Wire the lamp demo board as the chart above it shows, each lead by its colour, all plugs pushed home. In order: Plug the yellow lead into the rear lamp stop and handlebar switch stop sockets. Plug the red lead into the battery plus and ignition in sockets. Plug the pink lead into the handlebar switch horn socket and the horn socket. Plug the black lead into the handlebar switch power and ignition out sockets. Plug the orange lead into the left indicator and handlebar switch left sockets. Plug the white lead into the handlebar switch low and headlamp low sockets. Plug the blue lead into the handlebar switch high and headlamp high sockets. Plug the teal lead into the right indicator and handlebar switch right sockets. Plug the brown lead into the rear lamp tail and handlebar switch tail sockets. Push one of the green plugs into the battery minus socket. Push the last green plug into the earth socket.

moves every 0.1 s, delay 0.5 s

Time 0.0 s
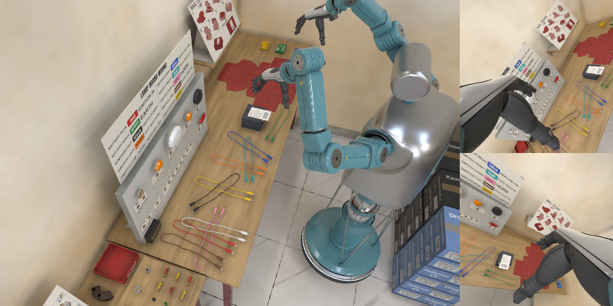C550 R576675542500600500426500567096t515488623i521606624m504606625e651671538 L533678458500600500574500433096t515512623i521394624m504394625e567688403

hold
Lm500502500
Li498500500m500519499
Li496500500m500544485
Li495500500m501555462
Lm502541456
Li498500500
Lm501504487
Lm501501493
Lm500500495
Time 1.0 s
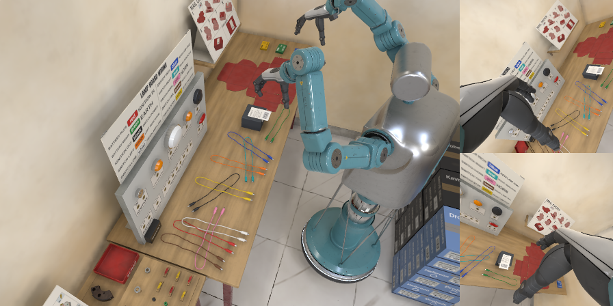C550 R576675542500600500426500567096t515488623i521606624m504606625e651671538 L533678458500600500574500433081t515512623i518394624m504438610e567688403

Rm500498500
Ri498500500m500481499
Ri496500500m500456485
Ri495500500m501445462
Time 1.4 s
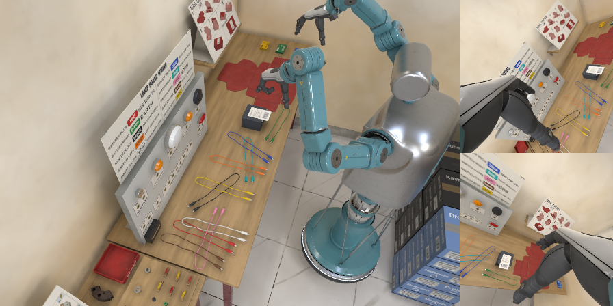C550 R576675542500600500426500567096t515488623i521606624m504606625e651671538 L533678458500600500574500433072t515512623i516395624m506456578e567688403

Rm502459456
Ri498500500
Rm501496487
Rm501498493
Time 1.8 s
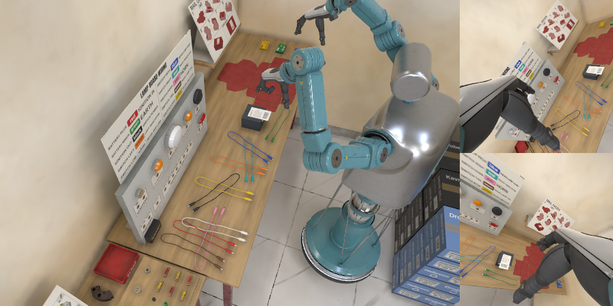C550 R576675542500600500426500567092t515488623i519605624m504584623e651671538 L533678458500600500574500433072t515512623i516394624m506456574e567688403

Ri499499500m500500495
R502506504500498499500t500506501i499494501 L498508503t500494501i500505501
R505516509501496498500t500511501i500489501e511498534 L496521508t500489501i500511501
R508528516502492495500t500512501i500486498e518498544 L492535514t500488501i500511501
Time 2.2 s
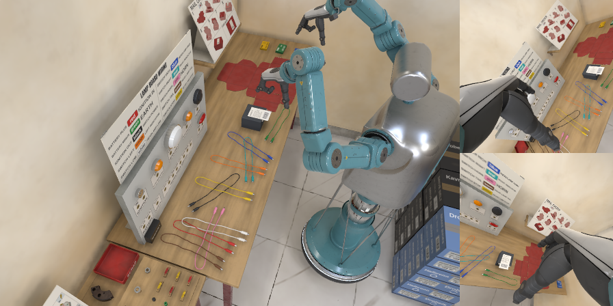C550 R576675542500600500426500567072t515488623i516605624m506544579e651671538 L533678458500600500574500433072t515512623i516394624m506456574e567688403

R511538521502487492500t500511499i500487493e520501545 L488545518t500489499i499512495
R512544523504481489500t500511493i500487485e517508544 L485552519t500489493i499513487
R513547525506475486500t500512486i501488485e512515541 L484554520t500488486i501514483
R513547525508472486500t500511484i501490490e510519538 L484555521500498500500t500489484i501511487
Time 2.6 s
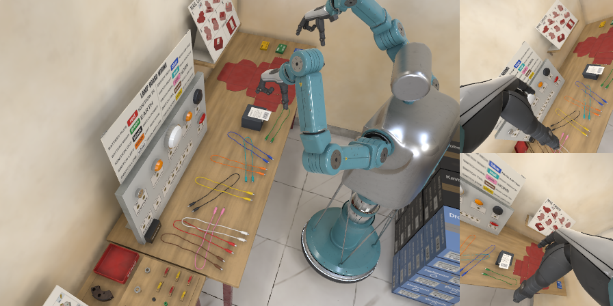C550 R577678544501600501424500565063t515494624i515599625m506544574e653671545 L532683459500600500574500433063t515507624i516401625m506456574e566690402

R514547525510471486500t501509488i502490496e510521534 L485556522500494500500t501491488i502510494
R514547525512470487500t501511494i501494499e509523532 L488556521500487499500t501489494i501510499
R514547524513469488500t501510498i501495500e510526532 L490557519500480498500t501490498i500505500
R514547524513469490500t500504499i500496500e513525530 L493558518500474498500i501505500
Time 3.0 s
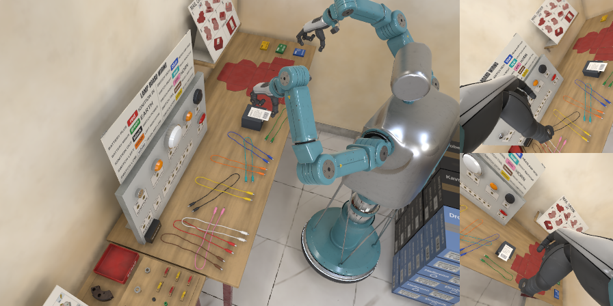C550 R583696554516598510410510542037t516509618i516579611m506544574e660674564 L526704467500600499574499433038t516491618i515419613m506456574e563701398

R514548524514468492500t500501500 L496558517499471498500t500499500i500502500
R514548524515468493500 L499558516499470498500t500497498i501508497m500500498
R515548524516467494500t500503500 L503559515500470498500t500501500i500502500m501500500
R515547524516467496500 L506559513500469498500t501497500m500500501e487499530
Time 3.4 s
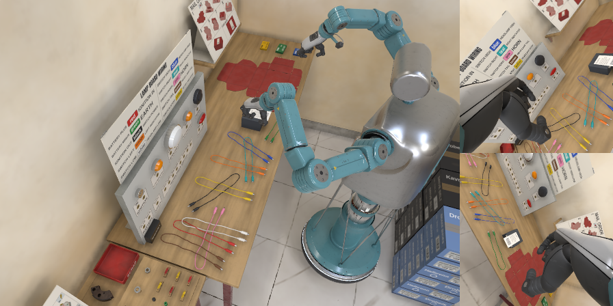C550 R589716566523590537403524502020t517522606i517570607m506544574e664684578 L521728476502600499585498448019t517478606i517431608m506456574e561707399

R515548525516467498500t501504499i501495499m500500499e533526524 L509559511501469498500t501495499i501504499m500500499e487501535
R516548525516466500500t501501500i500499500m501500500 L511559511501469498500t500499500i500499500m500500501e487506537
R516548524515465501500t501503499i501496499m500500499 L514559511501469497500t500500501i500498501
R516548524515465502500t500500501i500502501m500500501 L514559510501469498500t500501501m500500501
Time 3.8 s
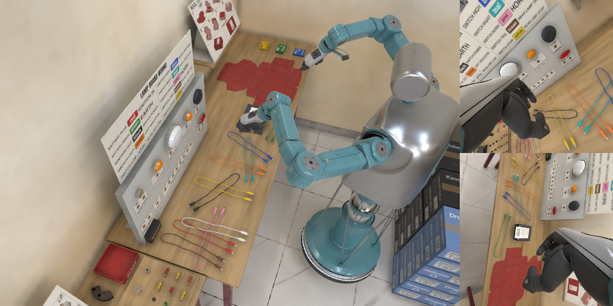C550 R594736577508576564415538464017t517524606i517567608m506544574e673695590 L520754483506600499599494489013t517474605i518436606m506456573e555708408

R515547525515465504500e547529510 L513558511502469498500
R515544523513468504500e543524505 L511555511502472498500
R514539520510473504500 L506549511502477499500
R511531516507480504500 L502540509501484499500
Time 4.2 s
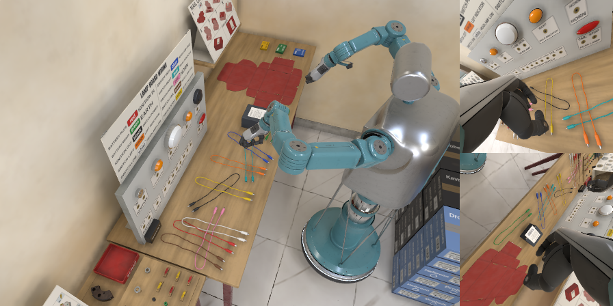C550 R600757588471559575441551437012t518527606i518565607m506544574e689708600 L525780488509600503593490534011t517472606i518435607m506457574e550710424

R507523512505487503500 L500530508501491500500
R504513507503493501500 L500517505501496500500
L500506502
R500500501
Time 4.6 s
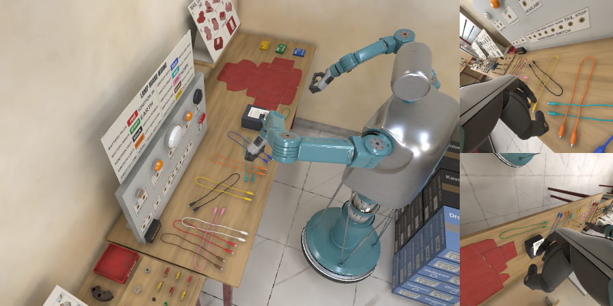C550 R605775598435543563470562427013t517527607i518567608m506544575e707719603 L530804493509599509572487569012t517472606i518434608m506456574e547721441

hold
hold
B501499505
B505497517
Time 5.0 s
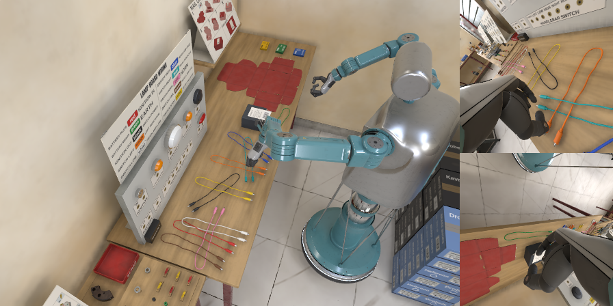C550 R606781601427538556478564427013t517527607i518567608m506544575e711722603 L530812495509599511565486575012t517472606i518434608m506456574e548726446

B510494532
B514491547
R499501500 B517489558
B518489564
